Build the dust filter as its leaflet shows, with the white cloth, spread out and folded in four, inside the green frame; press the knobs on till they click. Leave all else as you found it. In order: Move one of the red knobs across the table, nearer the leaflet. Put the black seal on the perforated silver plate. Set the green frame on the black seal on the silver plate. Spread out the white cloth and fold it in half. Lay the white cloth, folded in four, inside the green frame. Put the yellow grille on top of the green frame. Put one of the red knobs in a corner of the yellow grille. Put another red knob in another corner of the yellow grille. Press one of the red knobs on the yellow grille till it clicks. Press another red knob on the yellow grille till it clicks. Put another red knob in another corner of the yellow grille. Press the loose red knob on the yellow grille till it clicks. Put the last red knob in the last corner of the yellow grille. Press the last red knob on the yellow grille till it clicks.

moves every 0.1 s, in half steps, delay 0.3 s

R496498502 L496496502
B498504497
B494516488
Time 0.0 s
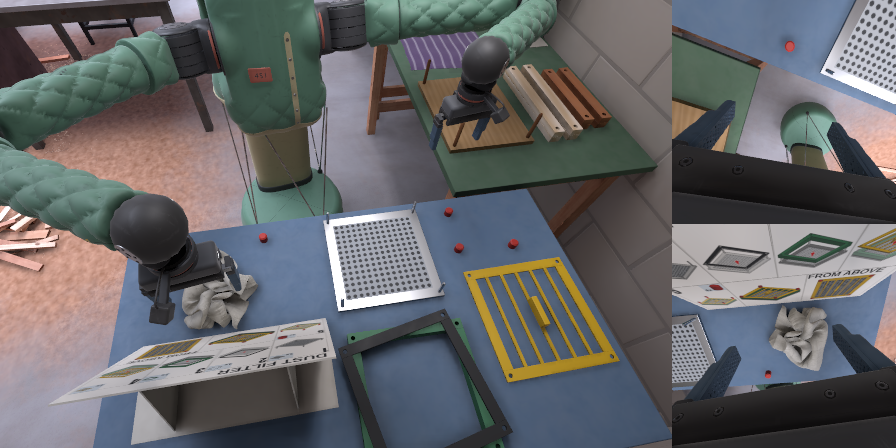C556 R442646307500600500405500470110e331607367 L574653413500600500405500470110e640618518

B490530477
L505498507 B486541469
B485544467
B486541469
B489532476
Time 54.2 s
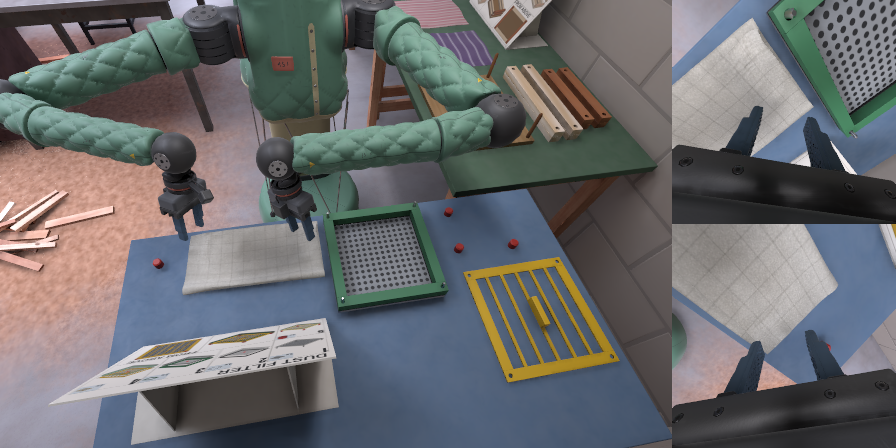C556 R411686366492595471458470414050e297636430 L478684361519596479577472443050e591629409

R587506515508570479500e557514439 L426512460514444518500
R594516517507564480500 L416520477510448518500e424542476
R591520516503558481500e560528446 L417522488509454516500e431538481
R577516513503544486500e547530458 L430514495505464513500e444524485
R552518510502530490500 L452518501504476509500e459534491
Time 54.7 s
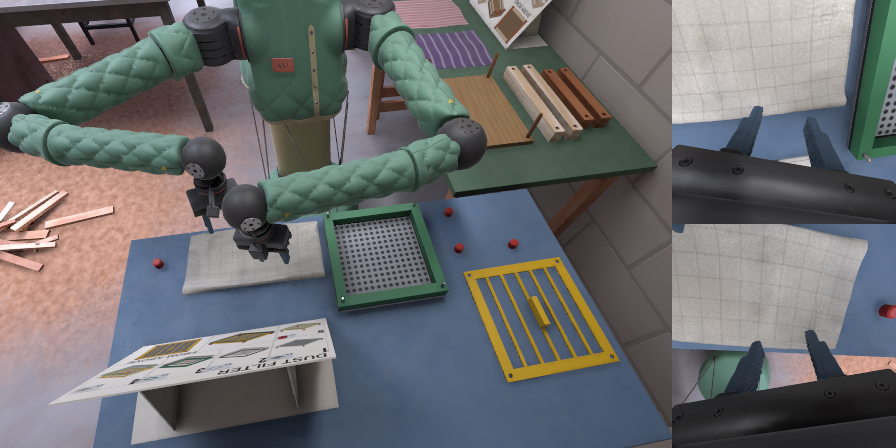C556 R430686370495599488409490459050e311639412 L462686346509600504599492489050e571639400

R526502504500514494500 L478502500e476518495
hold
hold
R501496502500500500500 L501496502
R501500502 L501500502
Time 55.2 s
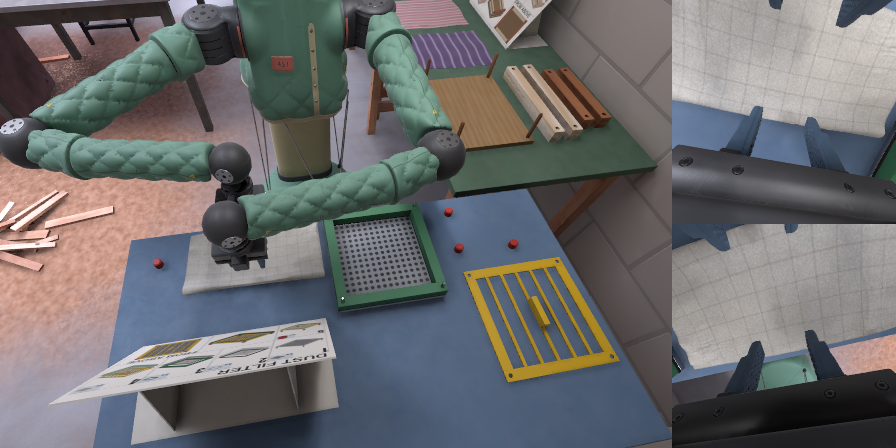C556 R445690372501599490401500487050e322642403 L448690344499599510599499513050e561644397

R502510504 L502510504
R500522506 L502522506501498502500
R500538511 L501540508
R500548511 L500550511
R499548509 L499550509
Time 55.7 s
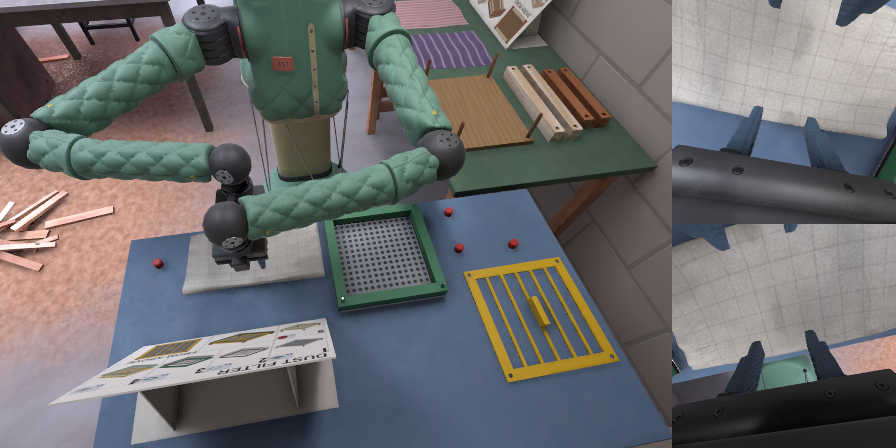C556 R445692372502599490401500487050e321643403 L448691344499600510599500513050e561645397

R500538504 L500536504
R502524504 L502524504
R502514504 L502512504
L503504503
hold
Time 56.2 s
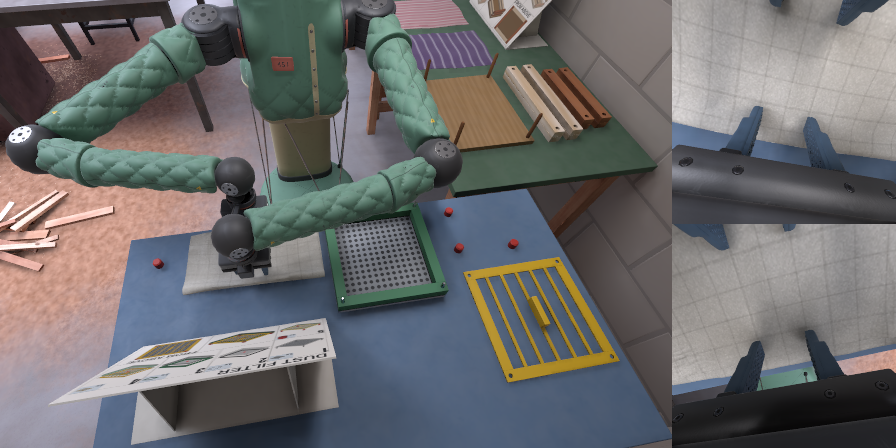C556 R444703373502599490401500487050e321649405 L448703346498599510599500513050e561652398

R501502502501500502490 L501500502500498500490
R501502502501500502490 L501500502500498500490
R501500502500500500490 L501500502500500500490
R501500502500500500490 L501500502500500500490e493502499
R501502502500500500490 L501500502500500500490e493502499
